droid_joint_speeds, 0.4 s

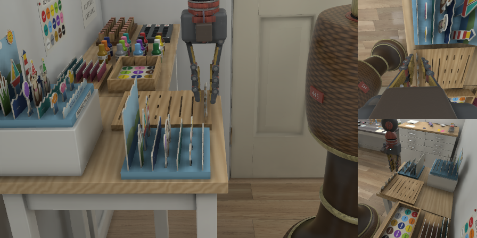R joints -8 15 37 99 0 29 -64, 523 68 883, -1 0 -100, 95 -31 0, 19. Torso joints 250. Camera 808 943 1261, -22 -87 -43, -96 26 -4

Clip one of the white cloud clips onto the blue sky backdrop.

[0.00, 0.10, 0.05, -0.04, 0.00, -0.11, 0.00, 0.86, 0.000]
